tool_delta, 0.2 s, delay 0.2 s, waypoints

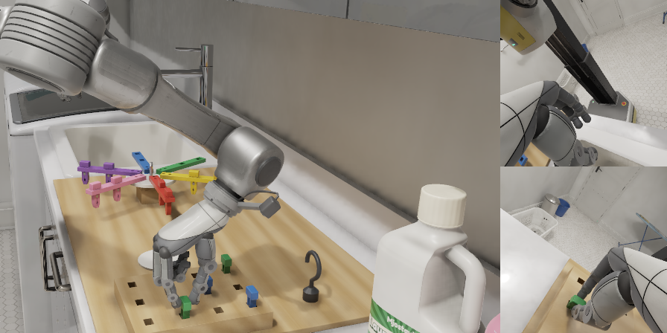R -80 468 829, 0 100 0, -93 0 -37, 3, tips 16 35 135, 17 62 136, 7 47 80, -11 44 71. L -502 355 1770, 0 100 0, 37 0 93, 38, tips 14 -23 134, 26 -77 136, 7 -77 136, -11 -43 71. Base. Camera 541, 1 30 95, 100 -4 0

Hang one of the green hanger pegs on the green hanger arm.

R500500492501500499497t501511497i502490495m500500496r500500496 L500500500499500499499t500500500i500500500m500501500r500500500 B500500500
